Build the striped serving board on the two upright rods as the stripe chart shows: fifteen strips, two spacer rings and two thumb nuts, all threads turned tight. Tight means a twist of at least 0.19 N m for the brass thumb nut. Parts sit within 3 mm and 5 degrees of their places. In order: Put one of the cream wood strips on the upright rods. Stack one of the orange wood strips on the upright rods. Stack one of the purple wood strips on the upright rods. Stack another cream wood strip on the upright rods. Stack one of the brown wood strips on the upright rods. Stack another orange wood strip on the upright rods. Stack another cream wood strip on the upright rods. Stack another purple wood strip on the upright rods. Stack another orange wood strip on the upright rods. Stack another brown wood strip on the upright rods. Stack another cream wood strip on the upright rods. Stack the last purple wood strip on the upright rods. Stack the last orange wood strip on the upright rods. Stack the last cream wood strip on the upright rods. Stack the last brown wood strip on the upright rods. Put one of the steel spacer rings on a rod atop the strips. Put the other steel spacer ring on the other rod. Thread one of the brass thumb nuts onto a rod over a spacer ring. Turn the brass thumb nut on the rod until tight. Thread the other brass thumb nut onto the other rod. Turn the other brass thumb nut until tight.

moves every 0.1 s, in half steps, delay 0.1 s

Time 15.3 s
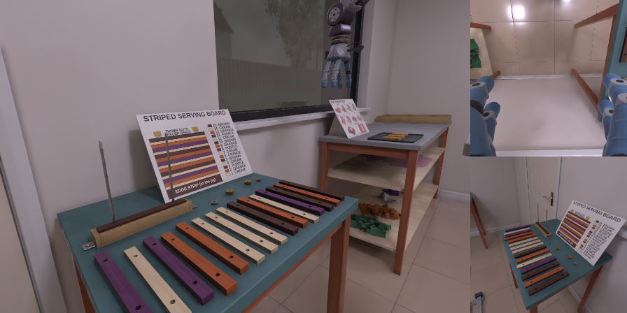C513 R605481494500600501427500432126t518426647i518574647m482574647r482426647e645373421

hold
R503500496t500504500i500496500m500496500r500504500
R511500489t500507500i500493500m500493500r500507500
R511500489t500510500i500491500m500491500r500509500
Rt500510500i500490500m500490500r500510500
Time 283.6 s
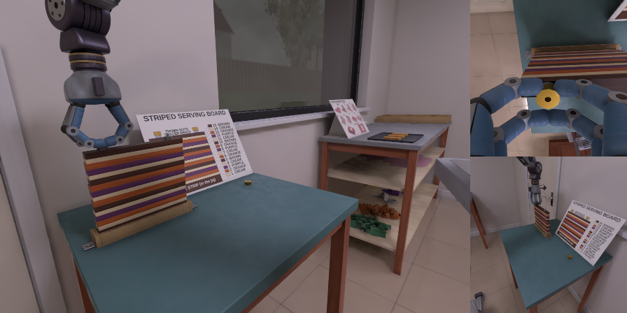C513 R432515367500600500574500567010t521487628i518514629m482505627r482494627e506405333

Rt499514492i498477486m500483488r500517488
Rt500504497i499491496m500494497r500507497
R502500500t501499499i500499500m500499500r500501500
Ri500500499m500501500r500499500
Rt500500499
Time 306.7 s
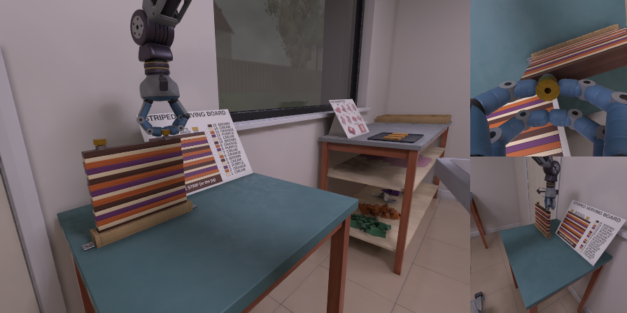C513 R454514401500600500406500467018t519482630i518517630m482507627r482493627e518404350

R518500500500616500500
R519500493500618500500
R519500489500618498500m500500499r500500499
R515500488500618498500i501490496
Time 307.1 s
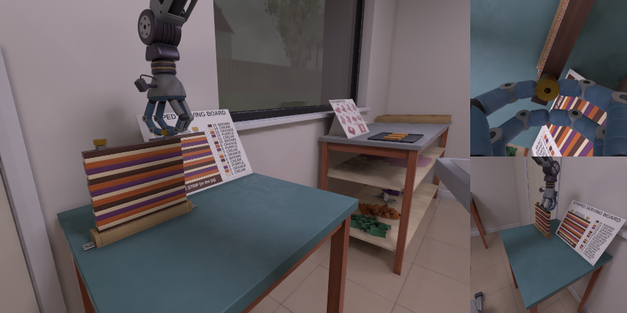C513 R458514400500600500419500559018t518482630i518516630m482507627r482493627e520401349

R512500486500618500500i501491496m500501500
R508500483502618500500i501490495m500499500r500501500
R504500481500618498500t501507497i501489495
R499500480500618498500
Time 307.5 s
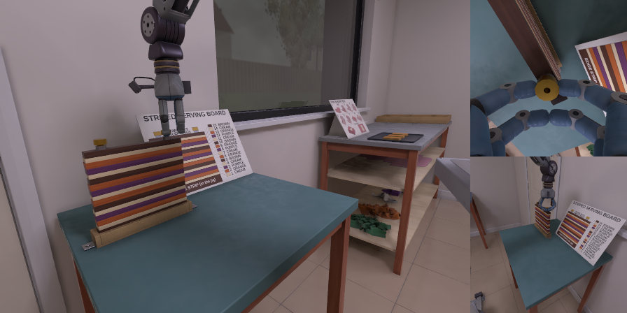C513 R460514397500600500482500598018t518482631i518516630m482508627r482493627e521399348

R495500480500618500500
R492500483502618500500
R488500485500618500500
R484500488500618500500t500506498i500491496
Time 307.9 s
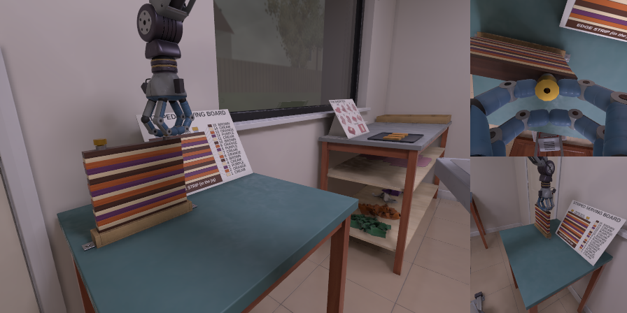C513 R460514393500600500564500577018t519482631i518516630m482507627r482493627e521398346

R483500492500618500500
R481500496500614498500m500501500r500499500
R484500500500596498500t499505497
R488502502502572500500i500492495
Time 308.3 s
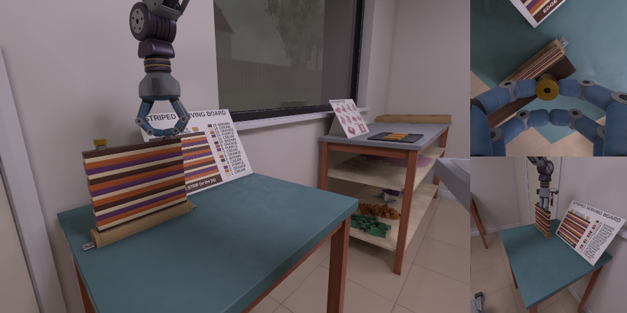C513 R456514392500600500600500502018t519482631i518516631m482507627r482493627e519399345

R494502503502540500500
R498500500500514500500t500506497i500490495m500499500r500501500
R500500500i500489495m500498499r500502499
hold
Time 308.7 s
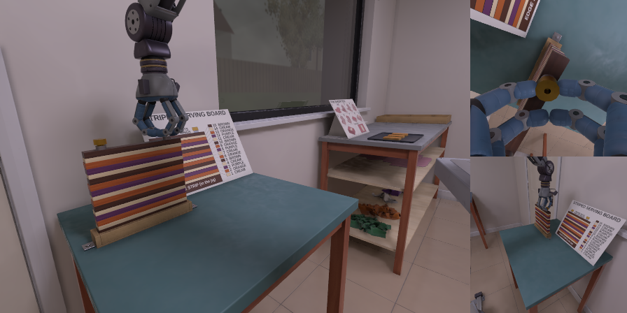C513 R455514392500600500595500469018t518482630i518516630m482508627r482492627e518400345

Rt500505498i500492496
Rt500502499i500497499m500500501r500500501
R498500500t500499500i500501500m500501500r500499500
hold
Rt500499500m500502500r500498500
Rt500499500i500500499m500502500r500498500
R500500500500496500500t500497499i500503499m500504500r500496500
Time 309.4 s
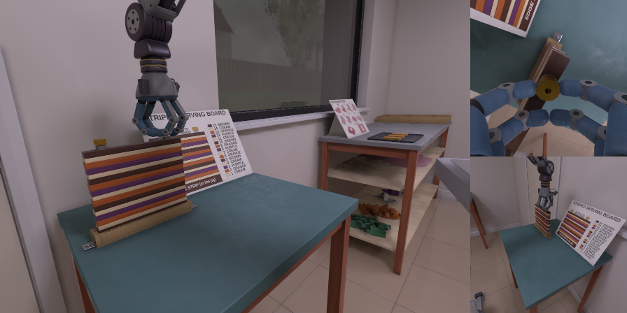C513 R454514392500600500595500469022t518481631i518518631m482509627r482492627e518400345

R504500497500480500500t500495500i500506500m500509502r500491502
R508500497500458500500t500497500i500506500m500510502r500490502
R512500498500426500500t501500500i500502500m500508502r500491502
R516500500500402500500i500499500m500505502r500495502
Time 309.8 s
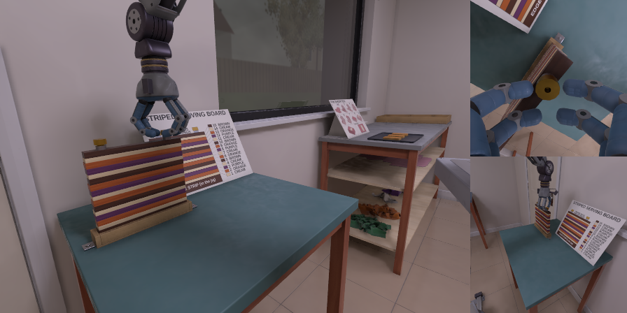C513 R456514391500600500600500500031t518477630i518524630m482519629r482481629e519399345

R519500504498390500500i500498500
R517500508498388500500m500502501r500498501
R514500512500388500500
R512498513500388502500
